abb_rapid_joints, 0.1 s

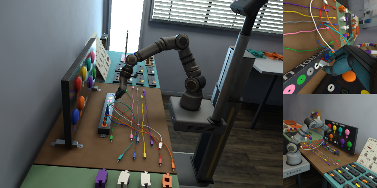R joints 40 29 56 101 11 38 -111, 526 134 120, 50 -4 -87, -17 97 -14, 3, tips 14 29 104, 13 52 105, 5 37 53. Torso joints 449. Base. Camera 473 1201 734, -7 -88 -48, -99 2 12
MoveAbsJ [39.6,29.2,56.1,100.5,11.2,38.4,-111.5], vmax, fine, tool0;
g_MoveTo 3.4;
Set_thumb [13.7,28.8,104.3];
Set_index [13.2,52.3,104.8];
Set_middle [5.5,37.3,53.2];
Set_torso [449.5];
Set_base [0.0,0.0,0.0];

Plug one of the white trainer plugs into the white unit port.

MoveAbsJ [41.0,35.1,59.6,105.0,15.3,20.3,-114.9], vmax, fine, tool0;
g_MoveTo 0.0;
Set_thumb [14.6,40.3,100.4];
Set_index [14.9,41.2,100.9];
Set_middle [5.5,37.3,53.1];
Set_base [0.1,0.0,0.0];
